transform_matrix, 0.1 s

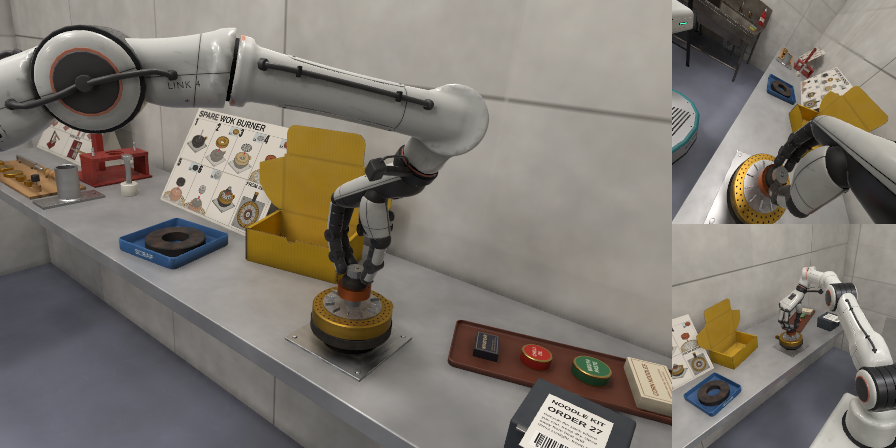R 622 -381 941, 0 -1 -100, 33 94 -1, 29, tips 21 41 177, 34 91 179, 9 93 178, -14 57 94, -30 56 85. Camera -5 -717 1285, 80 49 -36, 54 -84 7
matrix: -0.944 0.330 0.004 0.622 0.330 0.944 -0.009 -0.381 -0.006 -0.007 -1.000 0.941; gripper: 0.029; thumb: 0.021 0.041 0.177; index: 0.034 0.091 0.179; middle: 0.009 0.093 0.178; ring: -0.014 0.057 0.094; little: -0.030 0.056 0.085

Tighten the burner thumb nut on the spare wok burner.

matrix: -0.944 0.331 0.004 0.621 0.331 0.944 -0.009 -0.381 -0.006 -0.007 -1.000 0.942; gripper: 0.021; thumb: 0.021 0.045 0.177; index: 0.034 0.084 0.178; middle: 0.009 0.088 0.178
